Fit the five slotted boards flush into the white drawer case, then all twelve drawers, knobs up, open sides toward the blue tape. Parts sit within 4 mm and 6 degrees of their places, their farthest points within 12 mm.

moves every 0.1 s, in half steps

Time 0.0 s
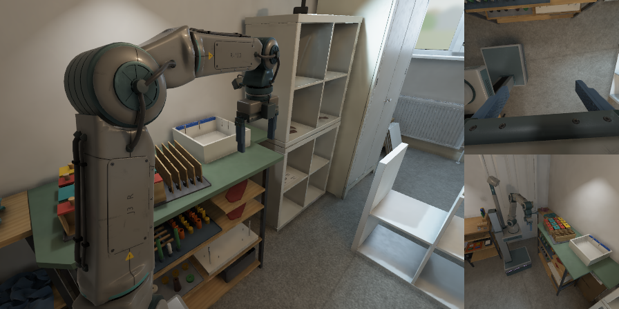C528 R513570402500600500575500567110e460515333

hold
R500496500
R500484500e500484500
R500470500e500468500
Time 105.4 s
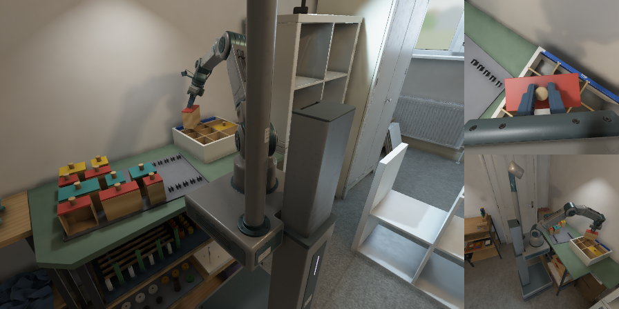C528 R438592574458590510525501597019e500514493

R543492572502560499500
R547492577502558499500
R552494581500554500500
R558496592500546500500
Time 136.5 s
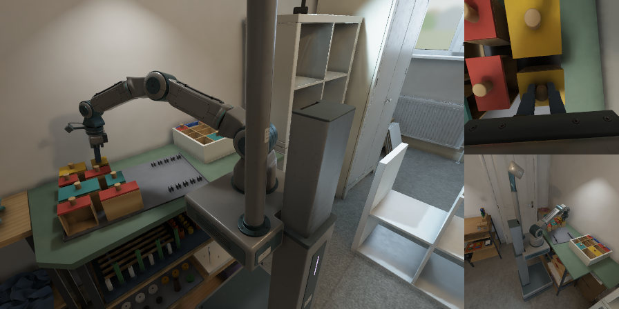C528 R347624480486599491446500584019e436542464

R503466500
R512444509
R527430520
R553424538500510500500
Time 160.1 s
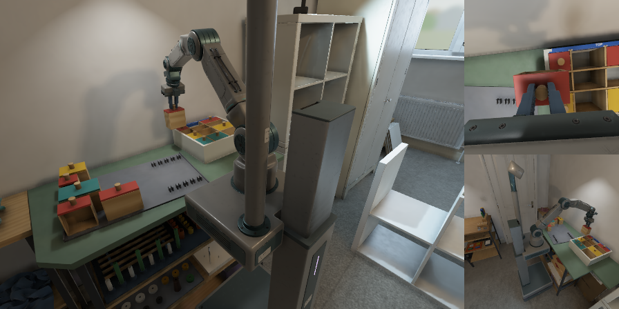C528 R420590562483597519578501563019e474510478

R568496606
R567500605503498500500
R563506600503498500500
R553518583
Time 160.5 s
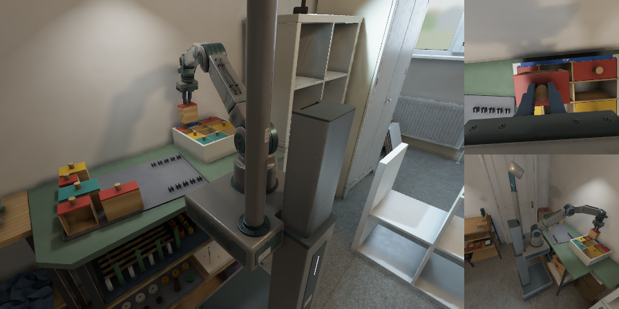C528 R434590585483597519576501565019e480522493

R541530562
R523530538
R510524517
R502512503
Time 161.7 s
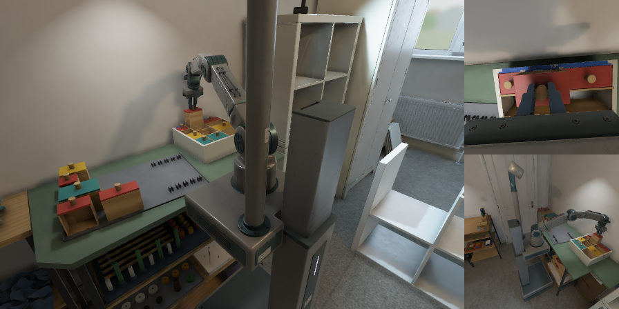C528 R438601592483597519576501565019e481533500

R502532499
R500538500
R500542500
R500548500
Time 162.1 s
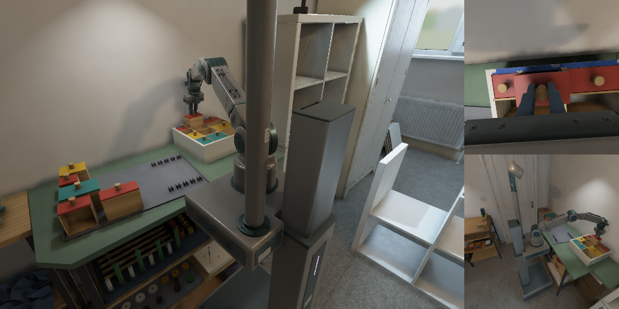C528 R438609592483597519576501565019e481535501

R500552500
R502556499
R500552500
R500538500
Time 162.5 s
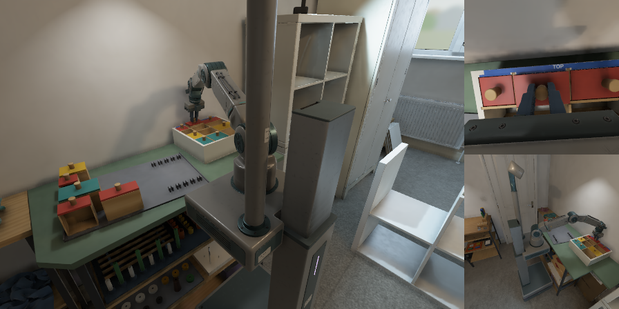C528 R438621592483597519576501565019e480539503

R499528498
R500516497
R500510500
hold
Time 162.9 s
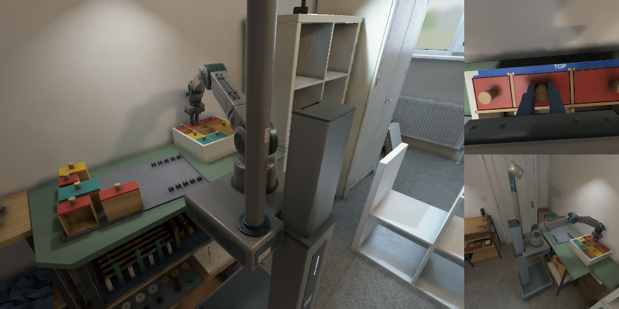C528 R438624592483597519576501565019e480541504

hold
R500502500500500500500
hold
R500502500500500500523
hold
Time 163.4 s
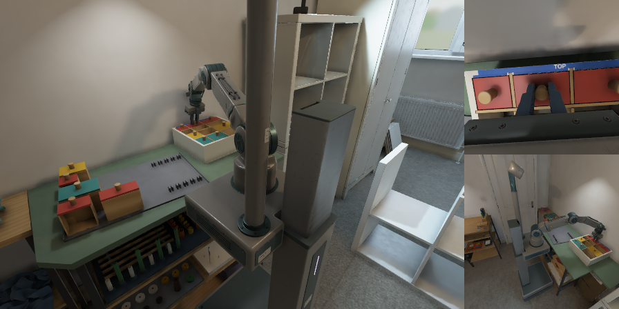C528 R438625592482597518576501565037e480541504

hold
R500498500
hold
hold
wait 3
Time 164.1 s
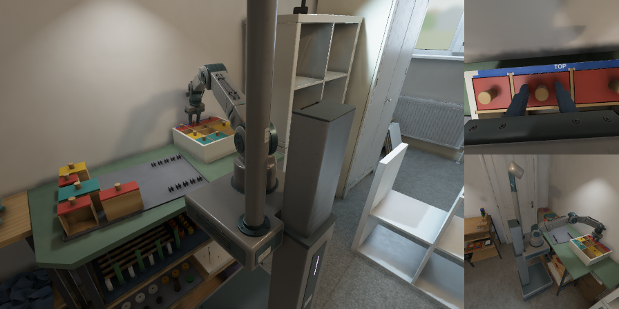C528 R438625592483597518576501565042e480541504

R500484500
R499466498
R495448486
R491442467
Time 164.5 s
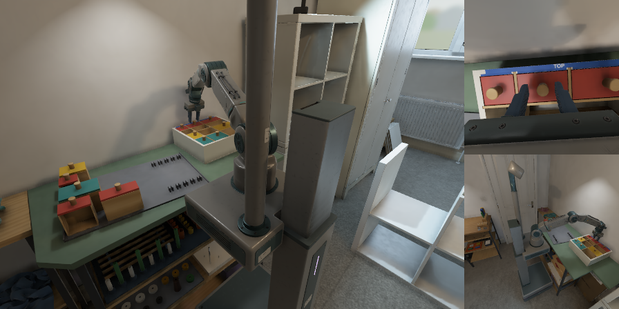C528 R438618591482597518576501565042e480537502

R483448436
R475462409500502500500
R469478391
R468490385497502500500
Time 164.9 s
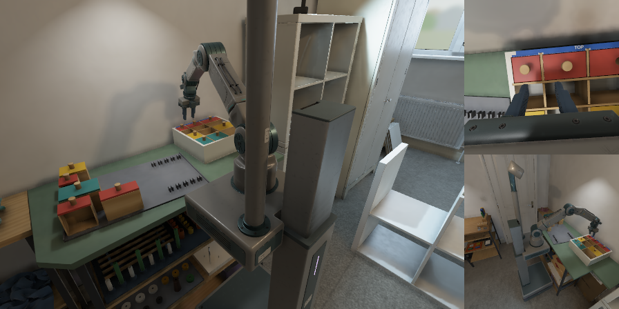C528 R433610573483597519576501565042e479519490

R466498383496504498500e477438428
R466500383
R464500380498502497500
R467498380496504498500
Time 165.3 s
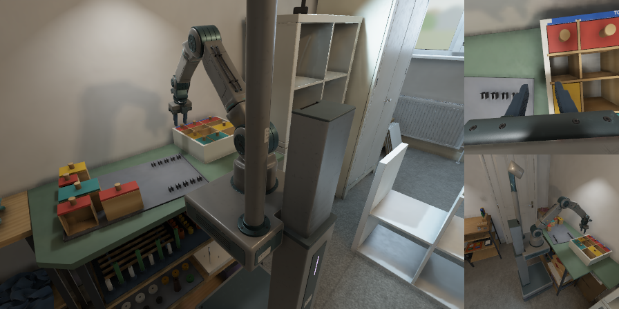C528 R426610550484597518577501563042e475507474

R465498382496504498500
R465500382
R465500382498504497500
R467500380
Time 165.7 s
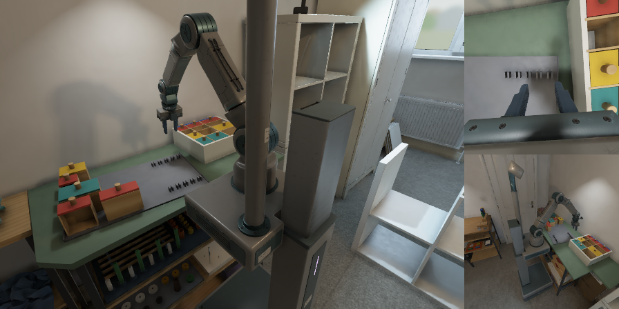C528 R418610521486598516579501561042e472499459

R465500382496504498500
R465498382
R465498382496504498500
R464500380
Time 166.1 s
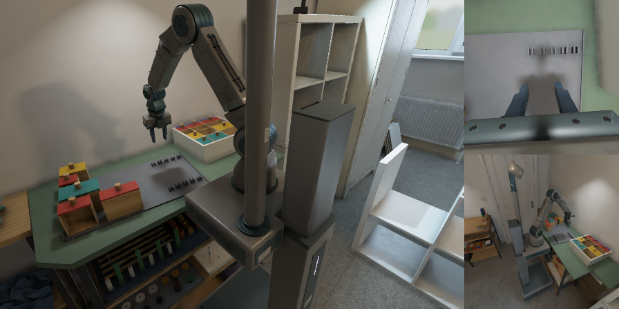C528 R412610495488598515581501559042e470495446

R464500380496502498500
R465500382496504498500
R465500382
R464500380499502498500
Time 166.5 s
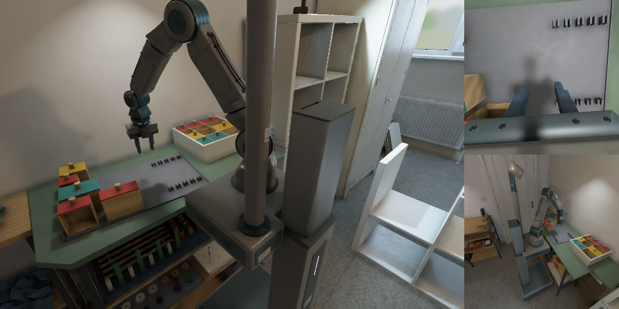C528 R405610473490599513582501557042e468493433

R464498380497502500500
R465498382497502500500
R465500384499502498500
R467504390499502498500
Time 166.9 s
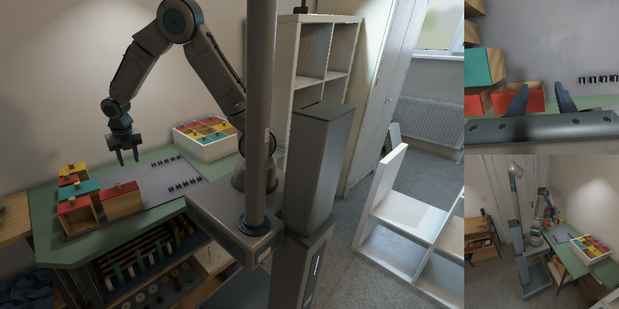C528 R397610444491599513583500556042e466494422

R471512407
R481518430
R488522457
R495520479
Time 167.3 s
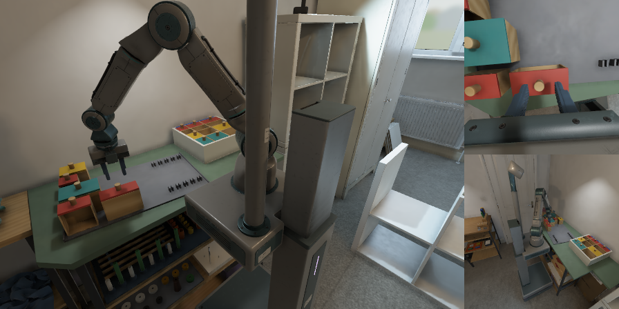C528 R393613428492599512583500555042e462496415

R498512494
R500504500
hold
R500500500
R500502500
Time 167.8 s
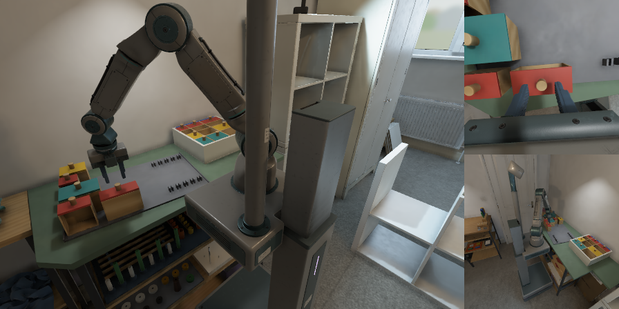C528 R393615427492599512583500555042e461497414

R500510500
R500522500
R500536500
R500542500500500500492
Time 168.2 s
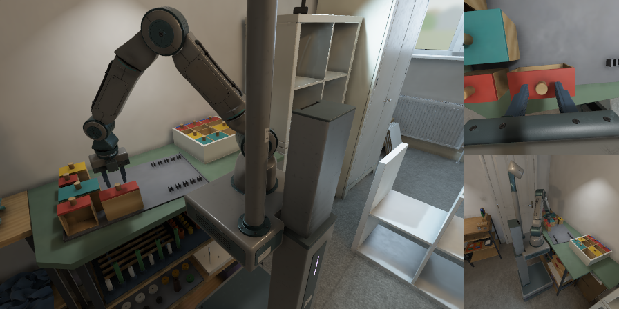C528 R393621427492599512583500555042e459499414

R500536500
R500522500
R500510500
hold
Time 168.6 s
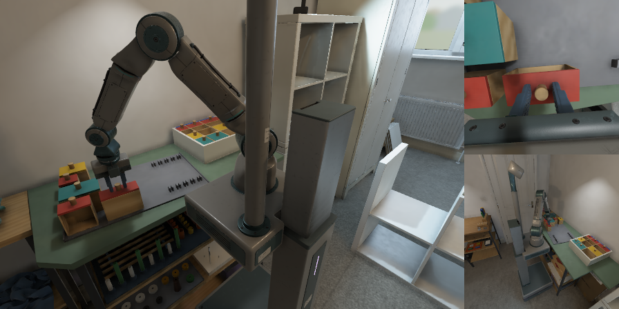C528 R392625427492599512583500555034e455502414

hold
R500498500500500500466
hold
R500500500
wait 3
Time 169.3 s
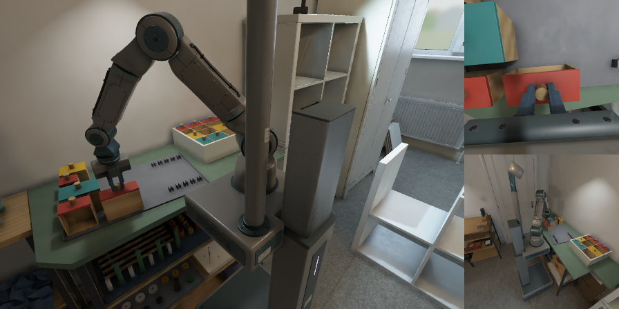C528 R392625427492599512583500555019e455502414

R500484500
R500468500
R501444502
R505426506
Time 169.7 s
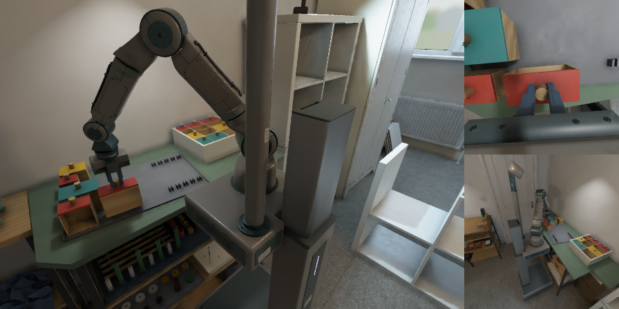C528 R392618427492599512583500555019e459499414

R514416529
R529416556
R539426580
R547440597
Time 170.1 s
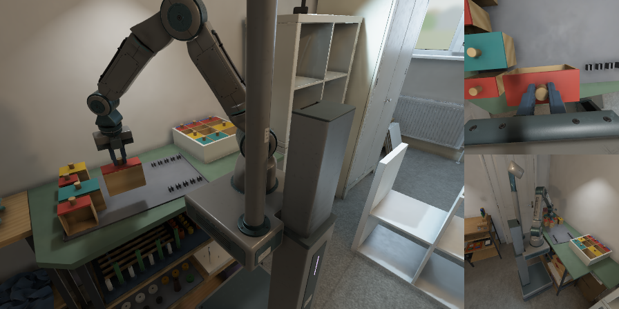C528 R397601438491599512583500556019e472491420

R551458606500500500500
R553468610500498500500
R555478611
R555486611500498500500
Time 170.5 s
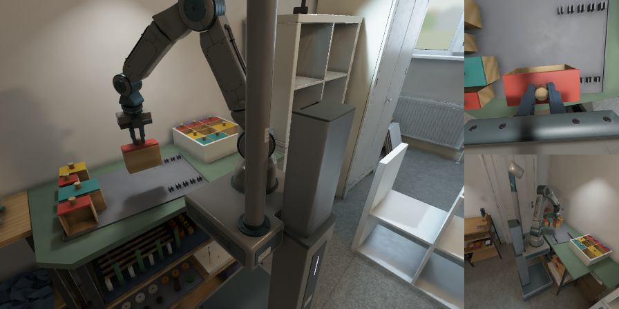C528 R408594461491599512583501556019e481487428

R556492613500496500500
R557496615
R556498613500498500500
R554496614500498500500
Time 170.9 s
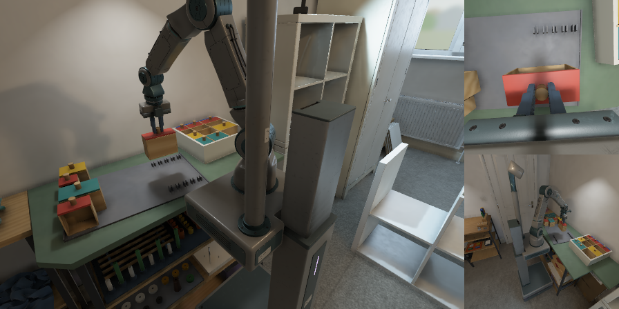C528 R420593486491599511581501558019e484486436

R554494614502498499500
R556494613502496499500
R556494613e494514542
R556492613501498502500e492516546
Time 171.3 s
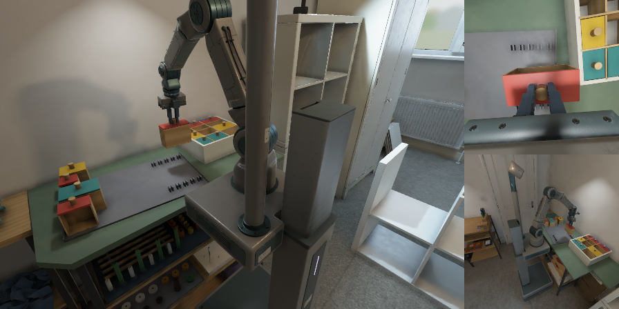C528 R431592510491599511580501560019e483489445

R556492613501498502500
R556492613500496500500
R554492614
R553492613502498499500
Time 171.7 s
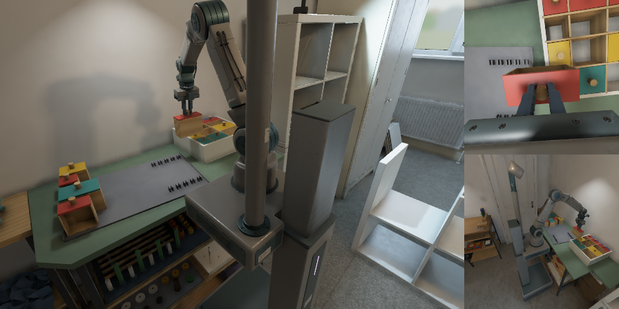C528 R441590532490599511579501562019e482493458

R555494611503498500500
R555494611503496500500
R553494613
R553496613500498500500
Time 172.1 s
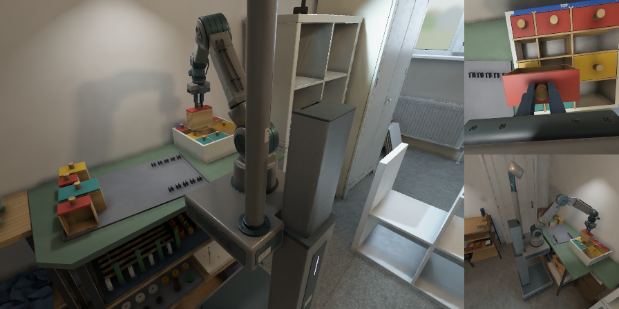C528 R454589559489599511577501563019e483502474

R555496611500498500500
R555500611
R551506609502498499500
R546514603
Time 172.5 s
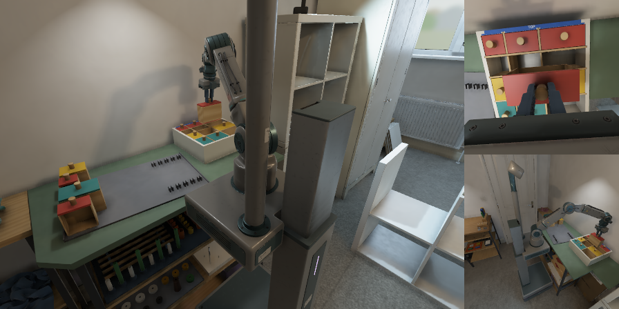C528 R465589584490599510577501564019e487517492

R537526584503498500500
R529534563
R516530535
R505524516
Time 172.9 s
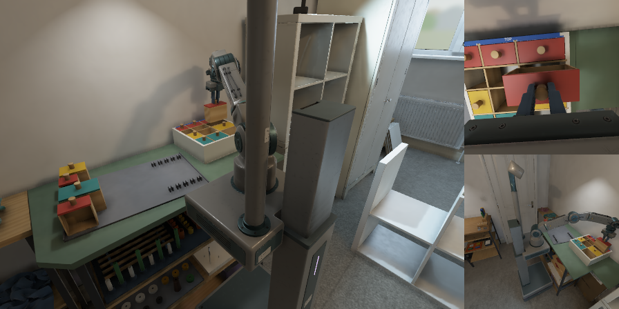C528 R472594597489599511576501564019e492534505

R501512504
hold
R500498500
hold
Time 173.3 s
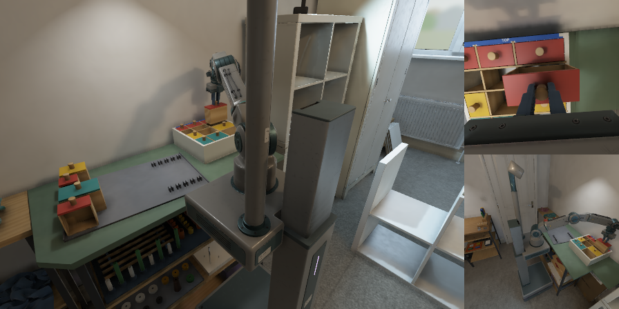C528 R472597599489599512576501564019e492535505

hold
R499506498
R499514498
R499520498
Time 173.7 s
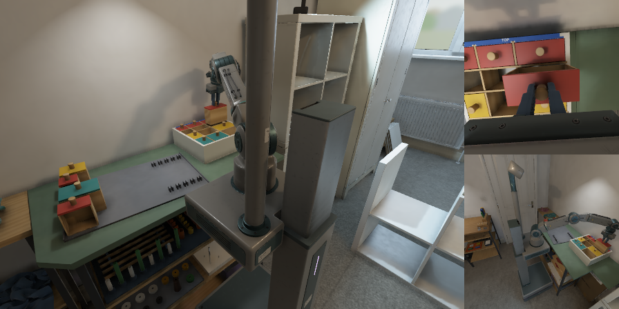C528 R472598599489599512576501564019e492535505

R500524500
R500526500
R500530500
R500538500
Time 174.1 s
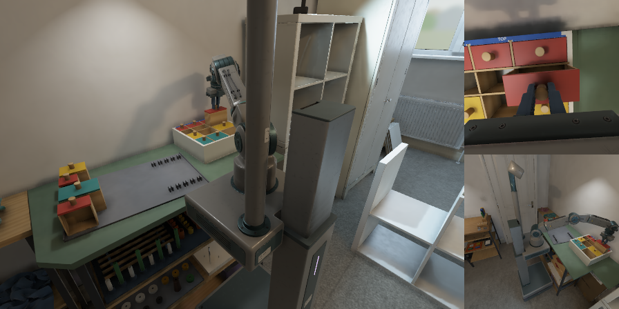C528 R472604599489599512576501565019e491536506

R502544499
R500548500
R500552500
R500554500
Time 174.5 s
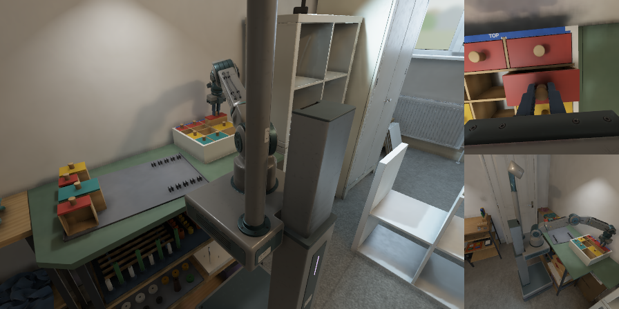C528 R472613599489599511576501564019e491539507

R502552499
R502540499
R499526498
R499516498
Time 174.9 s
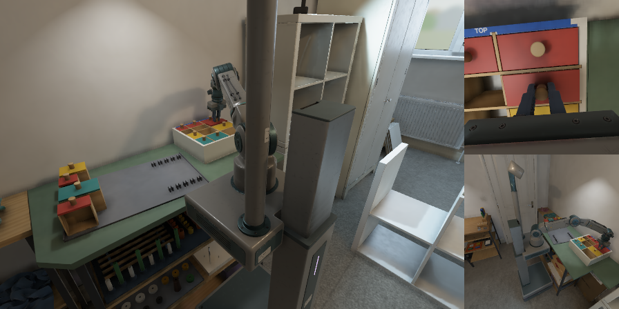C528 R472624599489599512576501564019e490543508

R500510500
hold
R500502500
hold
hold
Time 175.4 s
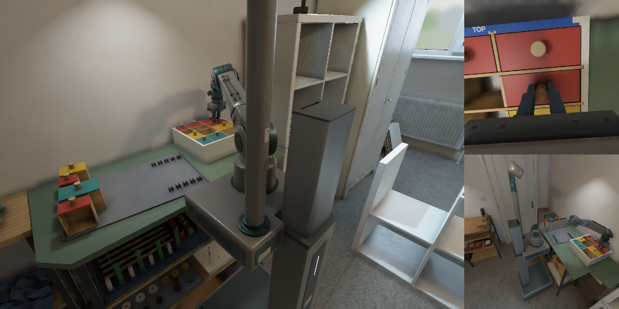C528 R472625598489599512576501564019e490543508

R500502500499500498523
hold
R500500500
hold
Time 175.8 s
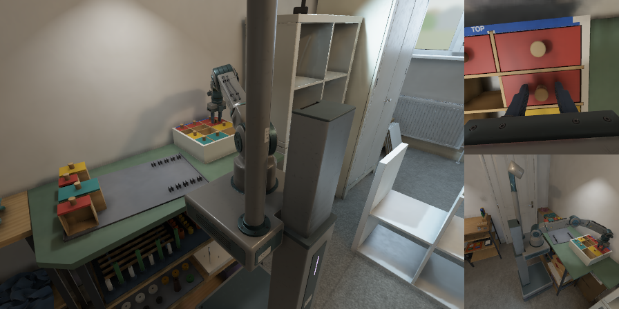C528 R472625599490599511576501564042e490544508

hold
hold
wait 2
R500482500
R497464500
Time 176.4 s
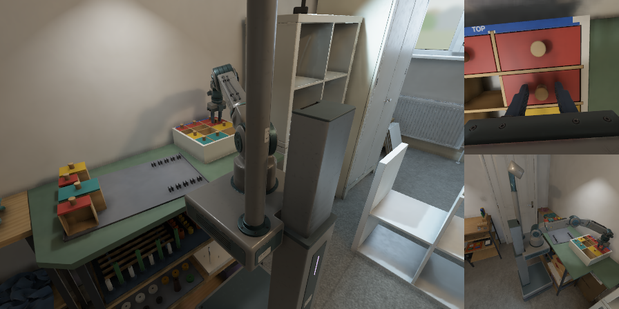C528 R472625598490599511576501564042e490543508

R486446488e487466482
R469440471e476450471
R442448448501498502500e465434456
R422466431
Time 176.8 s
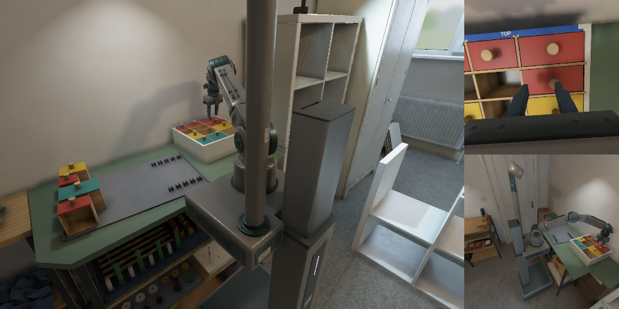C528 R467614594489599511576501565042e486533502

R409482420501496502500
R404494417501492502500
R403500415501488502500
R403500415502486503500
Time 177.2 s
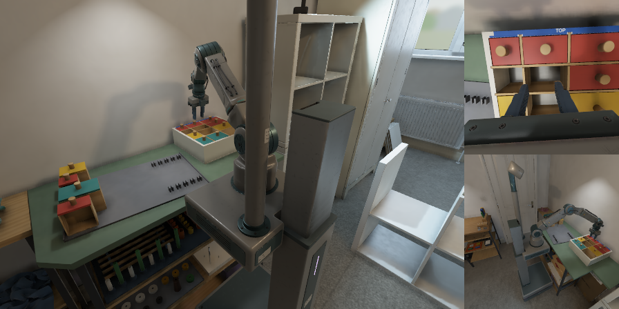C528 R445611574487598512572501569042e476521490

R402498413502484503500
R402498413502484503500
R400500415504484505500
R400500415504484505500
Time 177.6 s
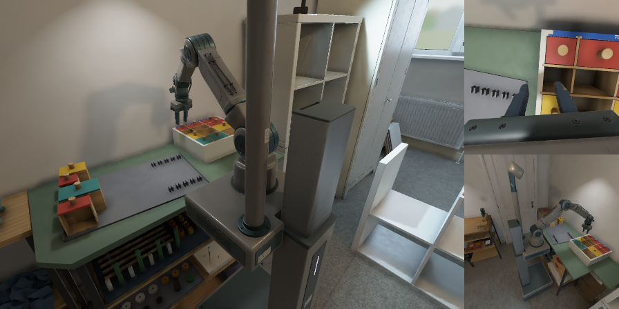C528 R426610558484598513565501576042e470514478

R403498415502484503500
R403500415502482503500
R400500415502482506500e462494456
R402500413501484504500e462498456
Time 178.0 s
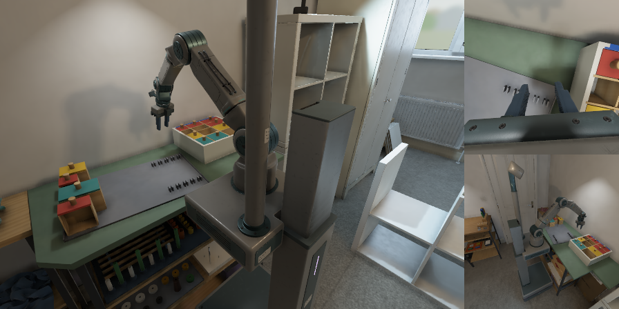C528 R405610539479597513554501584042e462512469

R402500413502484503500
R400500415504484505500
R402500413502484506500
R400498412501484504500
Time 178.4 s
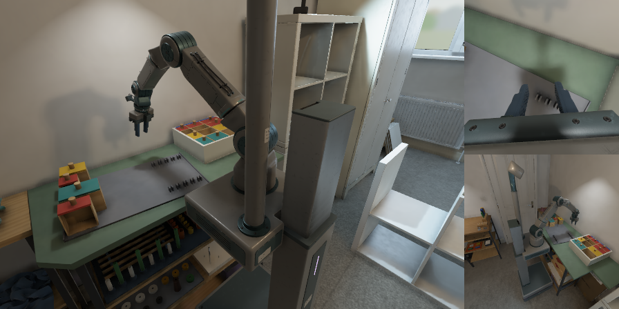C528 R382610518474596511543501590042e455513460

R399498413501482504500
R402500413502482506500
R402500413502484506500
R400498412502484506500
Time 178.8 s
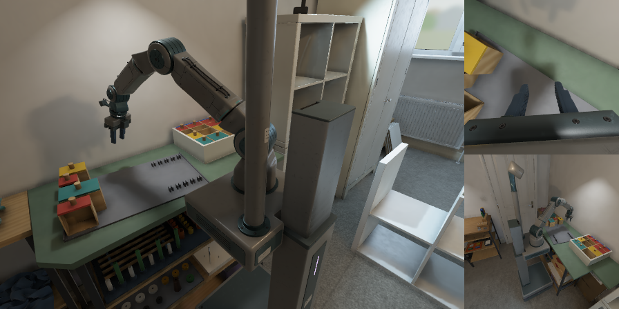C528 R360610499469595509531501595042e446517453

R400500412501486504500
R403500412501488504500
R404500414501490504500
R407500417
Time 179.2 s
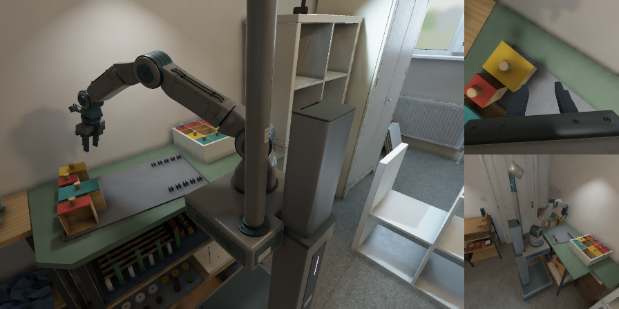C528 R342610482466594506523502597042e437527445

R421506429501496502500
R439512443
R461516464
R479518481
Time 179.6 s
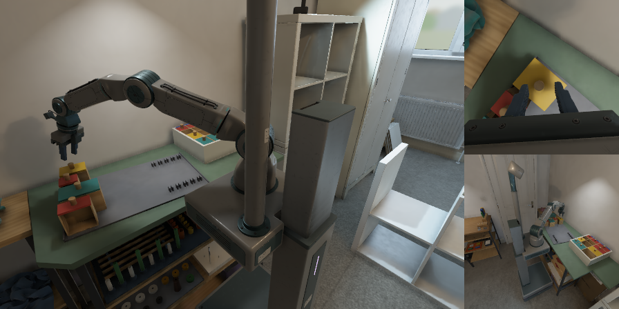C528 R326612467466594506521501598042e429539440

R492512493
hold
hold
hold
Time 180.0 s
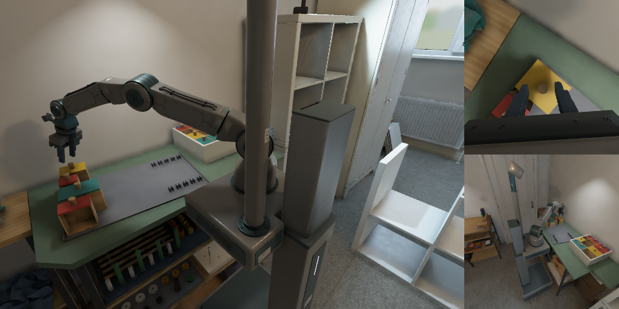C528 R325614466465594506521501598042e428541439

R498512501
R498524501
R498536501
R500542500500500500492
